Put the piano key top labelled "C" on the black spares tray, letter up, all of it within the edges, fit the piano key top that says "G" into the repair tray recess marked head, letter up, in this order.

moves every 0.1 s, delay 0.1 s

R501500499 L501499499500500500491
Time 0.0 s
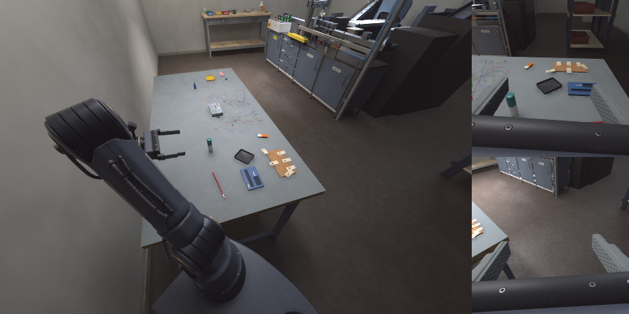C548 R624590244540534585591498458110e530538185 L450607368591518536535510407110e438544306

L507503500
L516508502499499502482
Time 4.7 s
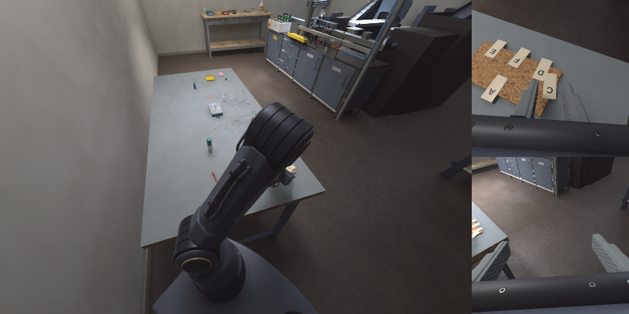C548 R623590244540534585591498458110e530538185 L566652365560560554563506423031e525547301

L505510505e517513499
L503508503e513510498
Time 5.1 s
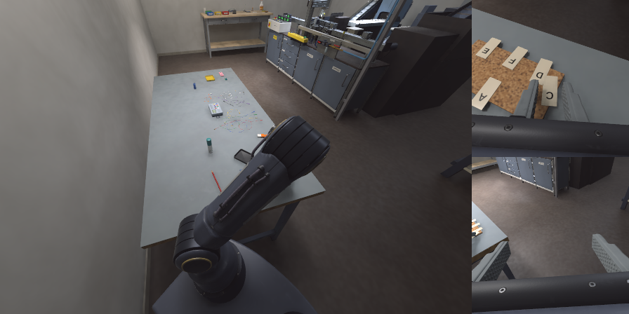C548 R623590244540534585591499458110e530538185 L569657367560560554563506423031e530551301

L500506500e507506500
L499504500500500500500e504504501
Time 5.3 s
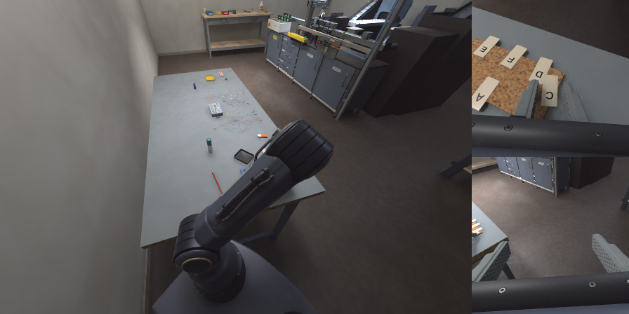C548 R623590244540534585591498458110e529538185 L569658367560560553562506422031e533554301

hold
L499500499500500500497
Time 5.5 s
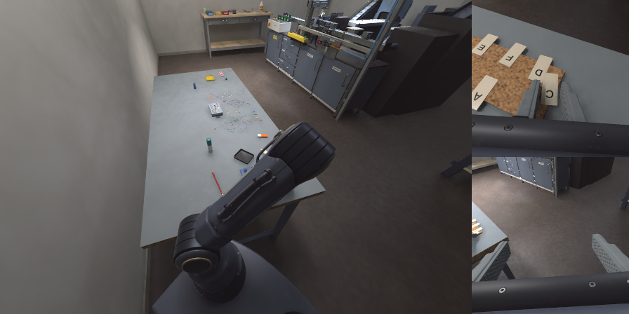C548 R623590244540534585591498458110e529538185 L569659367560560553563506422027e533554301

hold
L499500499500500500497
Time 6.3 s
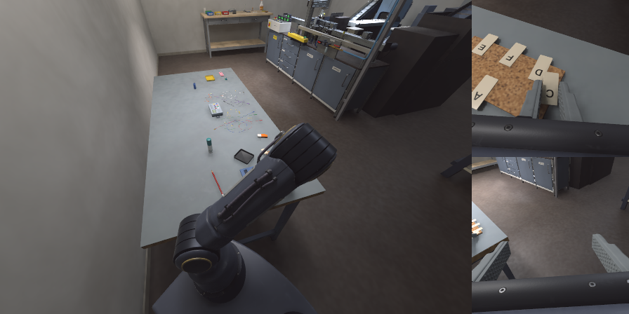C548 R624590244540534585591498458110e530538185 L569659367560560554563507422021e533554301

hold
L499498500
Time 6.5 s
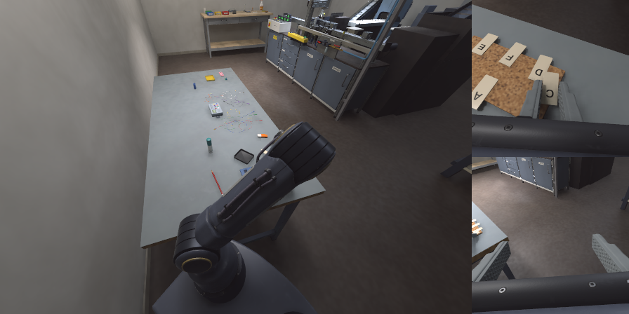C548 R624590244540534585591498458110e530538185 L569659367560560553563506422021e533554301

L498491500500499500500
L495483502500498500500e491488490
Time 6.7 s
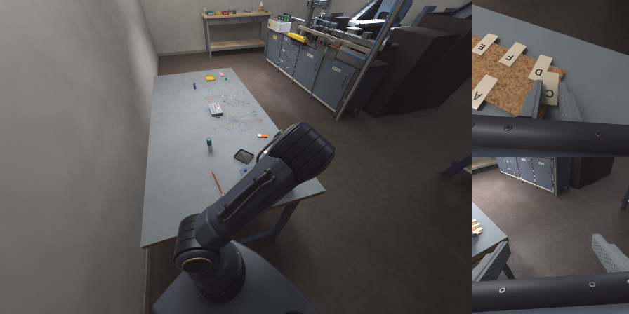C548 R623590244540534585591499458110e529538185 L569659367560560553563506422021e533554301

L486475506499496500500e483482489
L474472512498493500500e473477496
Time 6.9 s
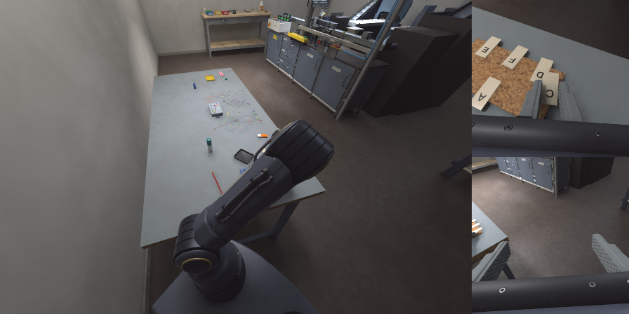C548 R623590244540534585591499458110e529538185 L567655368559561554564506424022e529549298

L462481518497492500500e470481509
L453493523497492500500e472488520
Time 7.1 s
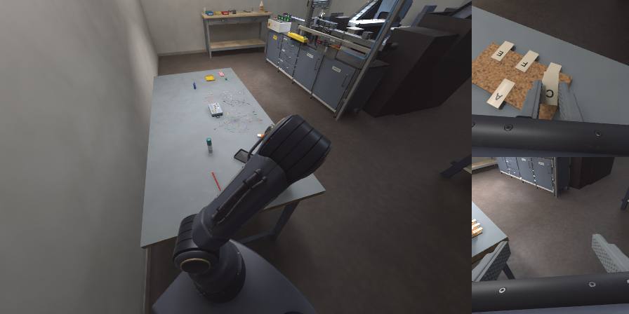C548 R623590244540534585591499458110e529538185 L563650370556561555567505426022e525547298

L451501523498493500500
L450502524498493500500
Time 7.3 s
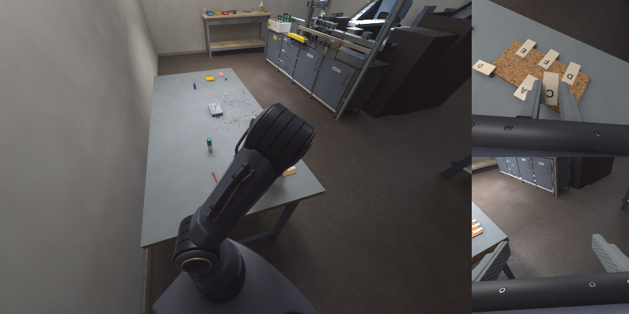C548 R624590244540534585591499458110e530538185 L554648374553562557571503430022e519544302

L450503523498494500500
L452503522498494500500
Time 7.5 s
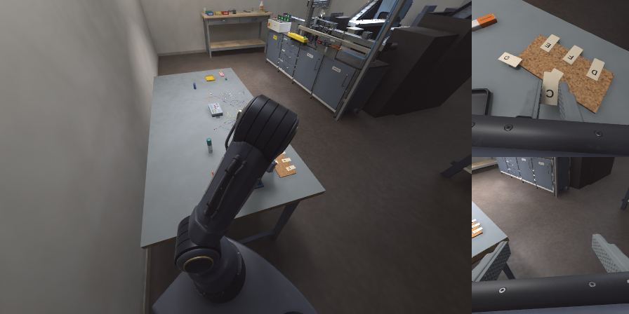C548 R624590244540534585591499458110e530538185 L541649381550564559576502435022e511543310

L457502519498495500500
L465502516499496500500
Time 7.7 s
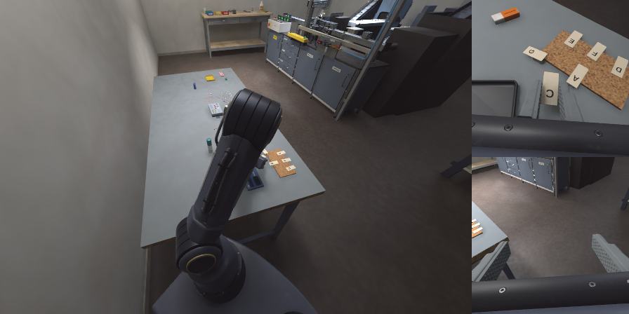C548 R624590244540534585591498458110e530538185 L533650384548564560578501437022e509543313

L474501512499496500500
L483500507
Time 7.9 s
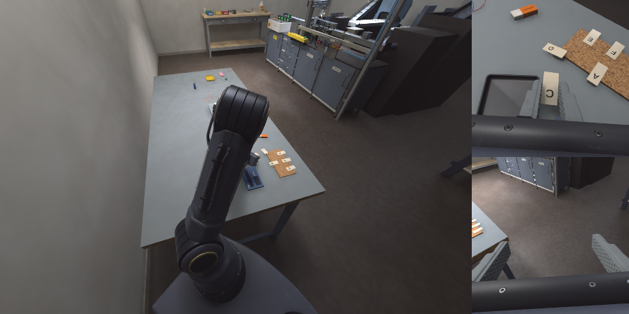C548 R624590244540534585591498458110e530538185 L526650388546565561579501439022e505543316

L491500503
hold
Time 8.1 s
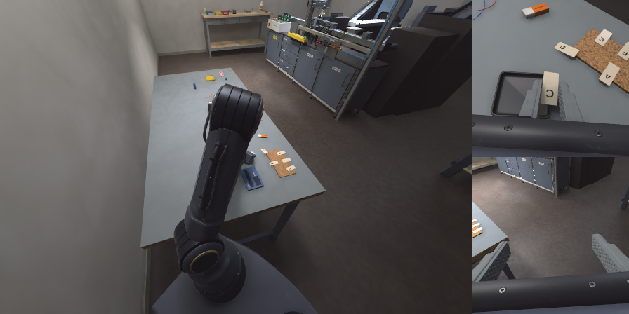C548 R624590244540534585591498458110e530538185 L522651390545565561581500441022e502543318

hold
hold
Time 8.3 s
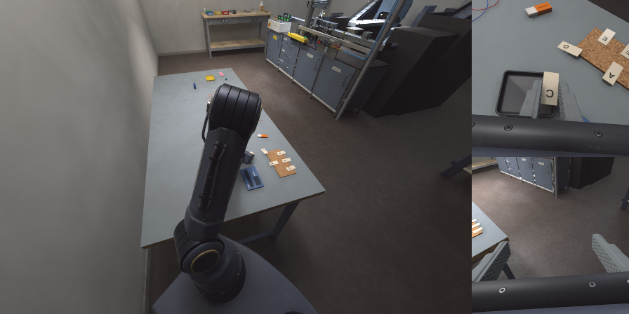C548 R624590244540534585591498458110e530538185 L521651390545565561581500441022e502543318

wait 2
L501499499
hold
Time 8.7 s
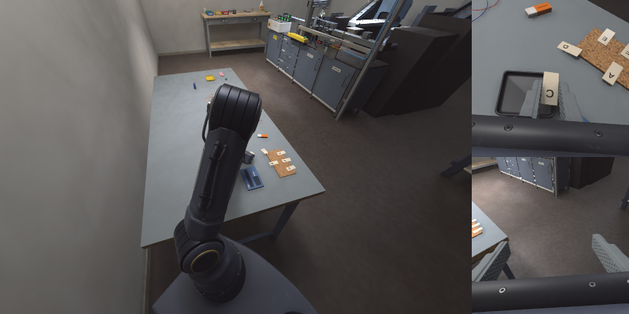C548 R624590244540534585591498458110e530538185 L521651390545565561581500441022e502543318

hold
L499499500
hold
L498500500
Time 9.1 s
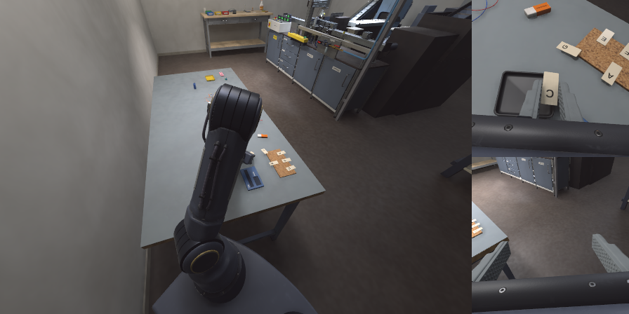C548 R624590244540534585591498458110e530538185 L521651390545565561581500441022e502543318

L493503503
L488506508
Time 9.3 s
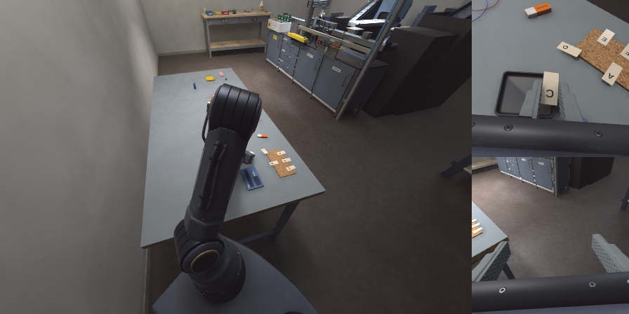C548 R624590244540534585591498458110e530538185 L521651390545565561581500441022e502543318

L484509511
L484512510
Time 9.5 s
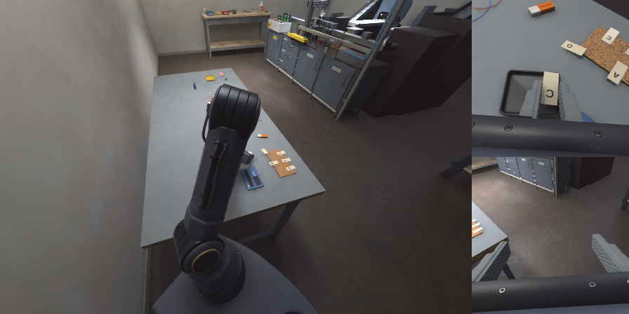C548 R624590244540534585591498458110e530538185 L519652392545565561581500441022e502545321

L489513506
L494512503
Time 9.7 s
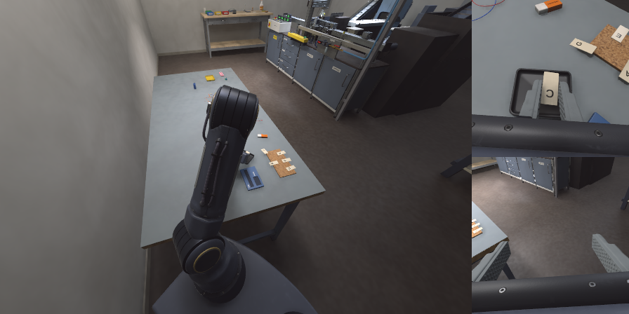C548 R624590244540534585591498458110e530538185 L516655394545565561581500441022e502547324

L498510500
L500507499500500500510
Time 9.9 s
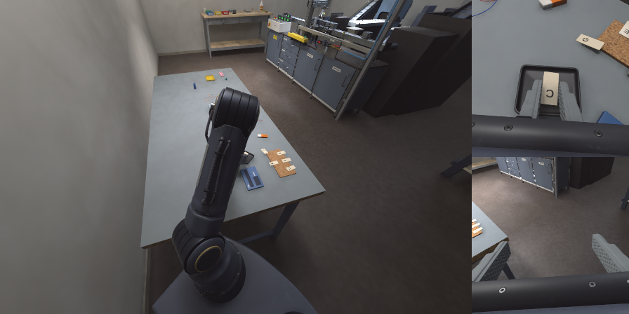C548 R624590244540534585591498458110e530538185 L514657395545565561581500441022e503549327

L500504499
hold
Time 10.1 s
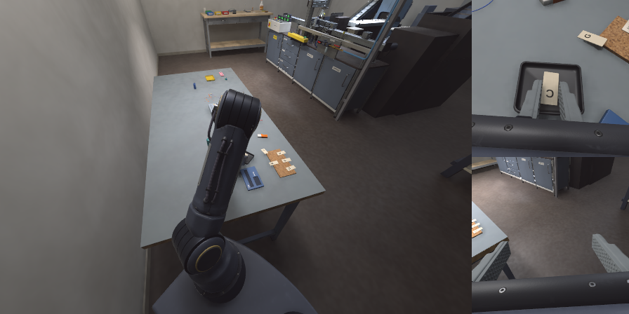C548 R624590244540534585591498458110e530538185 L514659395545565561581500441022e504551329

hold
hold
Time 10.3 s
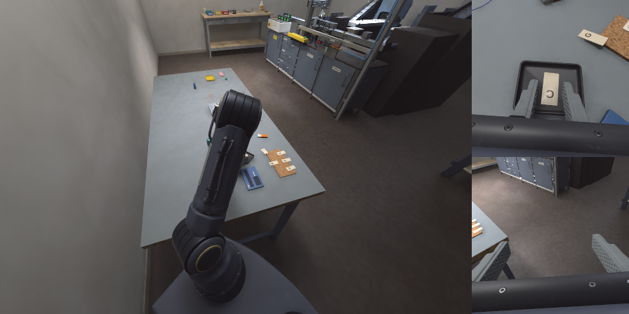C548 R624590244540534585591498458110e530538185 L514660395545565561581500441032e504551329

hold
L501490500500499499500
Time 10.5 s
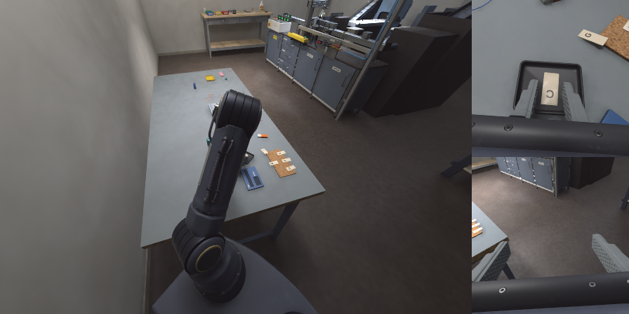C548 R624590244540534585591498458110e530538185 L514660395545565561581500441032e504551329

L504480500500497499500e497486483
L511474501501493500500e502482474
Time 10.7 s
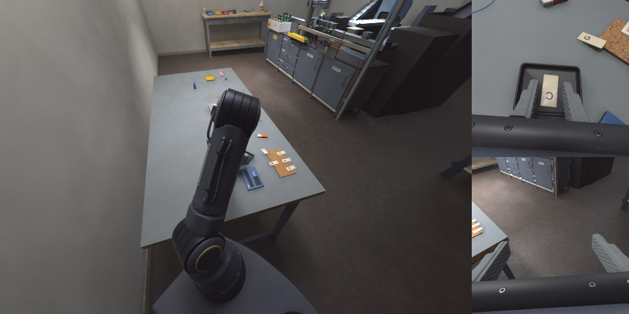C548 R624590244540534585591498458110e530538185 L514657395544565562581499442032e503550328

L518474502501488500500e509484470
L520482502501484500500e524492471
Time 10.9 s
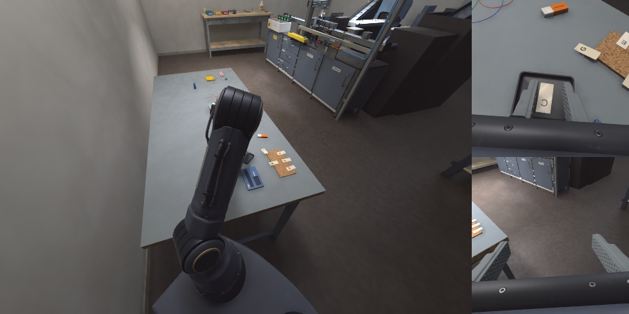C548 R624590244540534585591498458110e530538185 L518652396540565565585500447032e504546323

L517493502501482500500e545506472
L518500503501481500500e561518469
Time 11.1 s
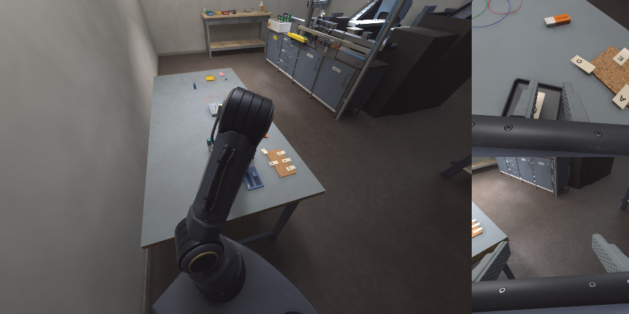C548 R624590244540534585591498458110e530538185 L522649396532564569591500458032e508544316

L521500503501480500500e564525464
L522500503501480500500e559529462
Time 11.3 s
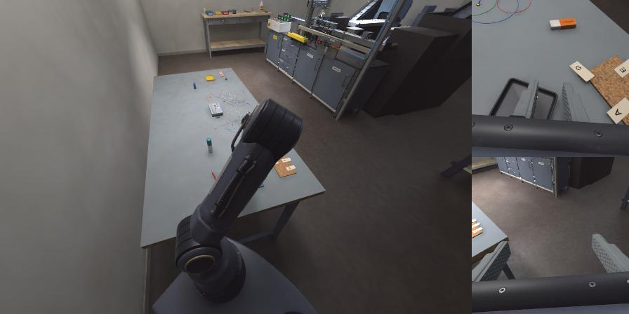C548 R623590244540534585591498458110e530538185 L525649397522564573596500471032e519547310

L522499502502480500500e552532463
L521500502502481500500e541531468
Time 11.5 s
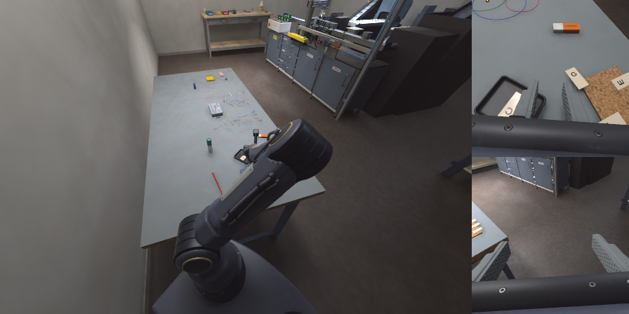C548 R623590244540534585591498458110e529538185 L530649398511564576599500485032e532553302

L522500502502480499500
L520500502501480500500
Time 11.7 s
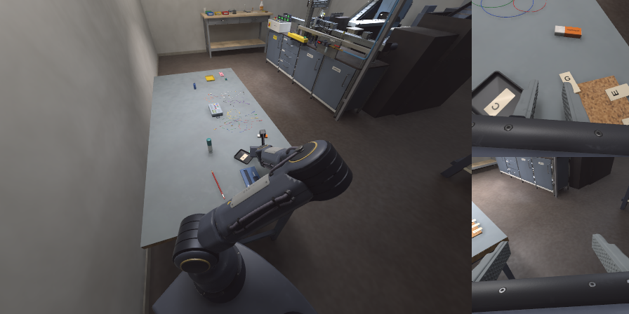C548 R623590244540534585591498458110e529538185 L535649398500563578600500500032e541560295

L520501501501481500500e514518491
L518501500501483500500e508512498
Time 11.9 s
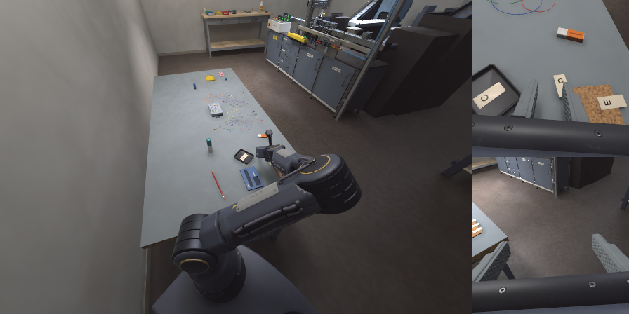C548 R623590244540534585591499458110e529538185 L540649398489562577599500514032e546565291

L514500501501485500500e505509503
L510499500501490500500e503505505
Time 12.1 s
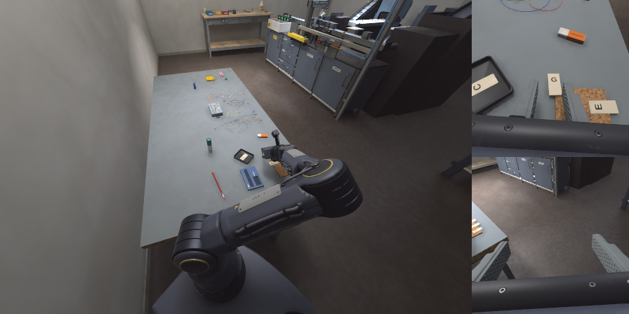C548 R623590244540534585591498458110e529538185 L544649398480562576596499526032e547567290

L506500500500494500500e501503504
L502499500500497499500e500501502
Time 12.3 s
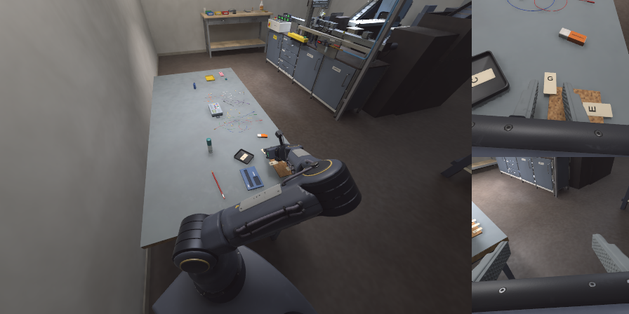C548 R623590244540534585591498458110e529538185 L546649398475561575595499533032e548569291

Le500500501
hold
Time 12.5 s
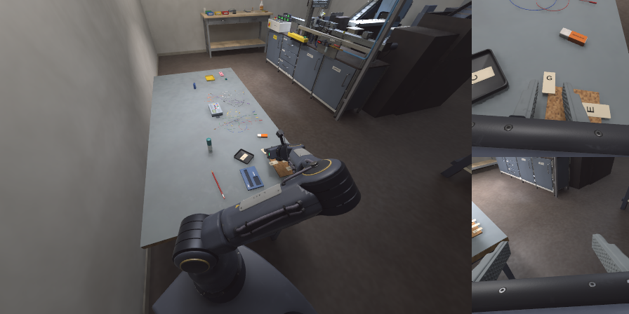C548 R623590244540534585591498458110e529538185 L546649399474561574594499534032e548569292

L499500500500500500500
hold
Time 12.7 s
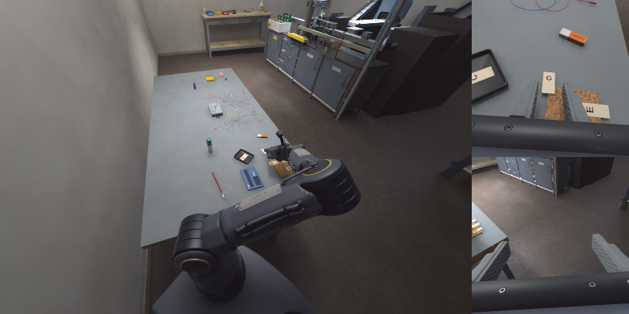C548 R623590244540534585591499458110e529538185 L546649399474561574594499534032e548569292

L499500500
L497505504e500502507
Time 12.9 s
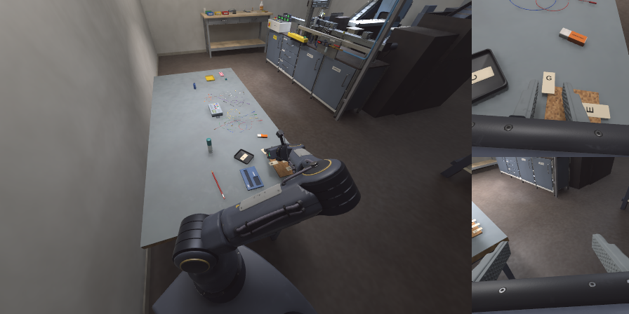C548 R623590244540534585591499458110e530538185 L546650399473561574594499534032e548569292

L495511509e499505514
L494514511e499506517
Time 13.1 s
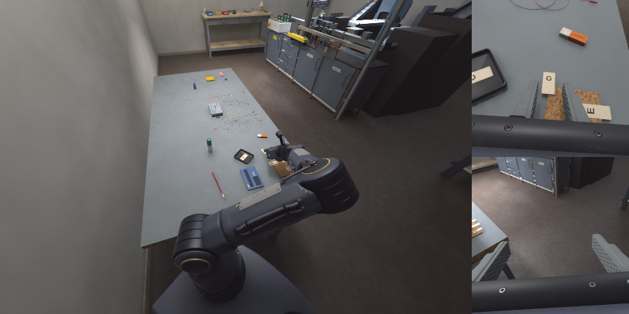C548 R623590244540534585591499458110e530538185 L546651400473561574594499535032e548570293

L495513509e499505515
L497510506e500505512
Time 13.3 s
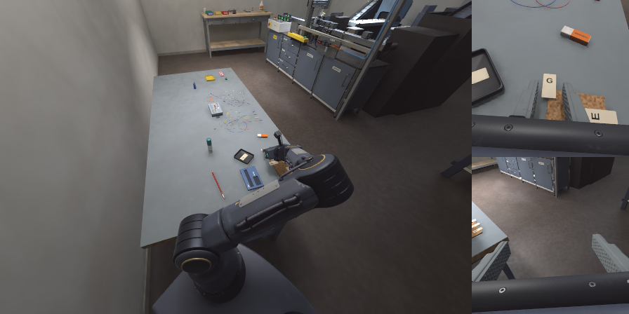C548 R623590244540534585591498458110e529538185 L545654402473561574594499535032e548571296

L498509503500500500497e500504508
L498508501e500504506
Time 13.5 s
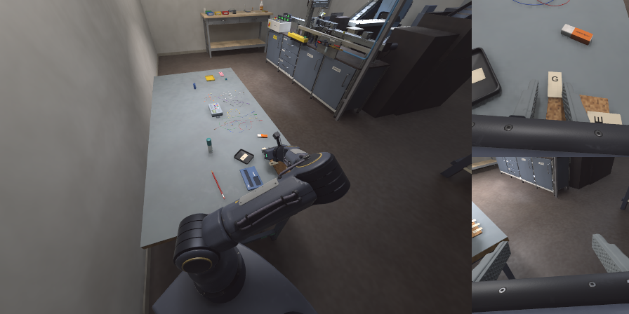C548 R623590244540534585591499458110e529538185 L544656403473561574594499534032e548572299

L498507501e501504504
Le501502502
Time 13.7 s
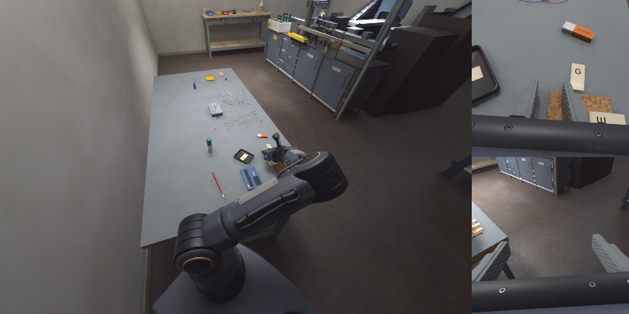C548 R623590244540534585591499458110e529538185 L544658404473561574594499535032e548573300

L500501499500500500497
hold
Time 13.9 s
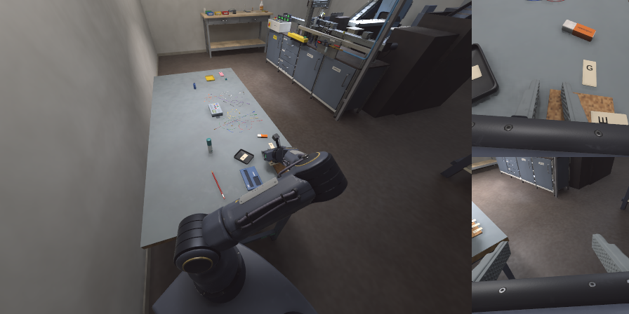C548 R623590244540534585591498458110e529538185 L544659404473561574594499535025e548573301

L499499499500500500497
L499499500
